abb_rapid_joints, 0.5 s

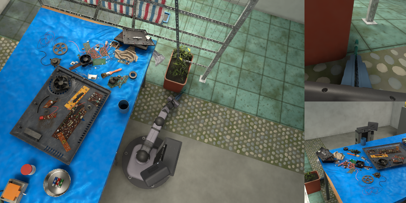R joints 99 77 63 32 -26 158, -117 -734 30, -36 -81 -46, -92 40 0, 4. Torso joints 19. Camera 54 206 2151, 4 -35 -94, -95 -30 7
MoveAbsJ [98.9,77.3,63.0,31.5,-25.6,158.0], vmax, fine, tool0;
g_MoveTo 3.8;
Set_torso [19.2];

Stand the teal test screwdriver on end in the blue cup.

MoveAbsJ [89.8,69.1,83.4,49.8,-41.7,156.5], vmax, fine, tool0;
